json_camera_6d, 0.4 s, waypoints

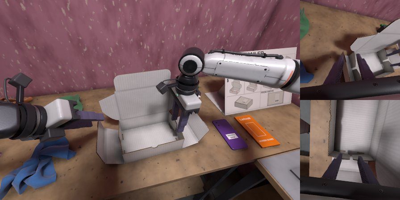R 110 93 504, -1 76 65, -23 -63 74, 50. L -187 68 421, 31 15 94, 88 -43 -22, 42. Base. Head -6 40. Camera 473, 0 -76 -65
{"right": {"position": [0.110, 0.093, 0.504], "rotation": [-0.972, 0.147, -0.182, -0.234, -0.633, 0.738], "gripper": 0.050}, "left": {"position": [-0.187, 0.068, 0.421], "rotation": [-0.369, -0.890, 0.266, 0.875, -0.429, -0.222], "gripper": 0.042}, "base": [0.000, 0.000, 0.000], "head": [-0.108, 0.704]}

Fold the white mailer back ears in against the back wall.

{"right": {"position": [0.110, 0.102, 0.509], "rotation": [-0.972, 0.146, -0.182, -0.234, -0.624, 0.745], "gripper": 0.051}, "left": {"position": [-0.236, 0.080, 0.439], "rotation": [-0.512, -0.784, 0.351, 0.698, -0.618, -0.362], "gripper": 0.045}, "base": [0.000, 0.000, 0.000], "head": [-0.110, 0.704]}
